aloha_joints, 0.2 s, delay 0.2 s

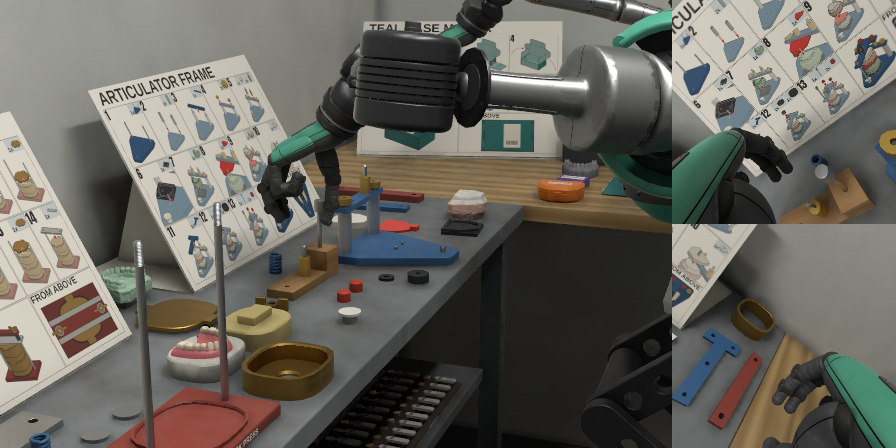R joints 126 88 -103 106 81 -66 20, 521 -428 174, 1 -1 -100, 100 -1 1, 30, tips 15 24 124, 24 69 125, 6 70 125, -10 40 66, -22 39 59. L joints 112 41 -101 111 60 -71 76, 547 80 100, 1 0 -100, -100 3 -1, 49, tips 15 -15 124, 24 -79 125, 6 -79 126, -10 -40 66, -22 -39 60. Torso joints 197. Base. Camera -33 1378 479, 37 -89 -27, -93 -38 -1
[1.948, 0.720, -1.770, 1.946, 1.047, -1.237, 1.318, 0.51, 0.015, -0.015, 0.124, 0.024, -0.079, 0.125, 0.006, -0.079, 0.126, -0.010, -0.040, 0.066, -0.022, -0.039, 0.060, 2.205, 1.536, -1.806, 1.847, 1.421, -1.158, 0.346, 0.32, 0.015, 0.024, 0.124, 0.024, 0.069, 0.125, 0.006, 0.070, 0.125, -0.010, 0.040, 0.066, -0.022, 0.039, 0.059, 0.197, 0.000, 0.000, 0.000]

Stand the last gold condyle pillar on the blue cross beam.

[1.922, 0.721, -1.780, 1.944, 1.024, -1.222, 1.330, 0.38, 0.015, -0.023, 0.124, 0.024, -0.070, 0.125, 0.006, -0.070, 0.126, -0.010, -0.040, 0.065, -0.021, -0.039, 0.060, 2.205, 1.535, -1.806, 1.846, 1.421, -1.158, 0.347, 0.32, 0.015, 0.024, 0.124, 0.024, 0.069, 0.125, 0.006, 0.070, 0.125, -0.010, 0.041, 0.065, -0.021, 0.039, 0.059, 0.197, 0.000, 0.000, 0.000]
